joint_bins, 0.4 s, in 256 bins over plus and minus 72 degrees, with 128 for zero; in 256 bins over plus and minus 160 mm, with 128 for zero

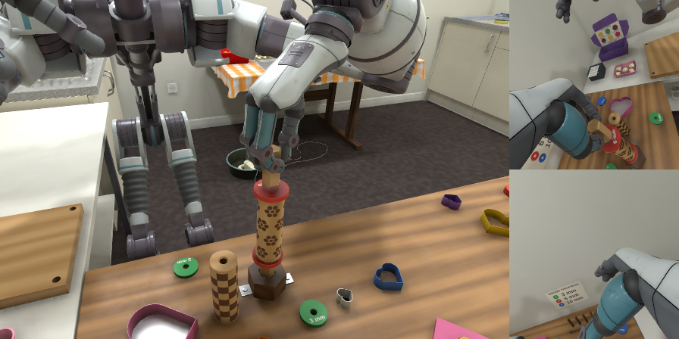R joints 90 35 -25 134 48 -102 101, 652 -79 467, 35 69 -63, 90 -43 4, 119, tips 21 -14 152, 30 130 154, 6 130 155. L joints 97 56 -48 118 92 -79 -3, 641 171 301, 1 -1 -100, -50 87 -1, 16, tips 23 -39 153, 34 -81 155, 9 -71 151. Torso joints 409. Camera 1022 5 539, -80 28 -54, 32 95 1

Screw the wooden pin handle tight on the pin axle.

128 128 128 128 128 128 128 255 128 128 128 128 128 128 128 128 128 130 128 128 129 125 127 136 41 129 137 130 129 120 130 128 127 128 128
